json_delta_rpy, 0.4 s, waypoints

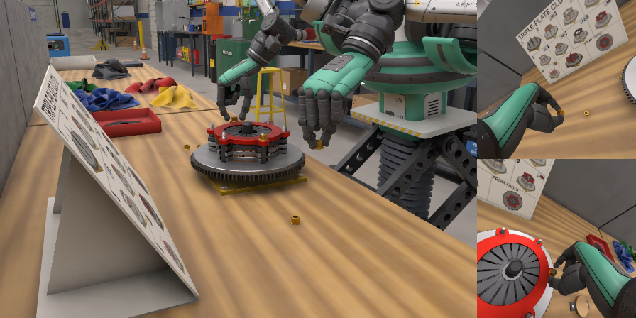R 447 -84 121, -1 0 -100, 92 -38 -1, 9, tips 15 30 124, 15 65 125, 6 43 71, -10 40 62, -21 39 56. L 447 288 159, 0 -2 -100, -98 -17 0, 1, tips 15 -36 124, 16 -59 125, 7 -45 63, -10 -43 56, -22 -42 51. Base. Camera 796 820 342, -35 -88 -32, -93 37 -1

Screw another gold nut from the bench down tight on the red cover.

{"right": {"position": {"x": 1.6, "y": -1.0, "z": 0.2}, "rotation": {"roll": 0.5, "pitch": -0.6, "yaw": 45.8}, "thumb": {"thumb_x": -0.2, "thumb_y": 0.2, "thumb_z": 0.0}, "index": {"index_x": -0.5, "index_y": -0.5, "index_z": -0.2}, "middle": {"middle_x": -0.2, "middle_y": 1.0, "middle_z": 3.7}, "ring": {"ring_x": 0.0, "ring_y": 0.4, "ring_z": 4.3}, "little": {"little_x": 0.2, "little_y": -0.1, "little_z": 3.4}}, "left": {"position": {"x": -0.1, "y": 0.0, "z": 0.1}, "rotation": {"roll": 0.1, "pitch": 0.0, "yaw": 0.0}, "grip": 0.00, "thumb": {"thumb_x": 1.0, "thumb_y": -13.0, "thumb_z": -4.1}, "index": {"index_x": 2.1, "index_y": 13.0, "index_z": -4.4}, "middle": {"middle_x": 0.0, "middle_y": -0.1, "middle_z": 0.0}, "ring": {"ring_x": -0.4, "ring_y": 0.5, "ring_z": 0.5}, "little": {"little_x": 0.7, "little_y": 0.8, "little_z": 0.8}}, "base": {"forward": 0.1, "left": 0.0, "turn_left": 0.0}}
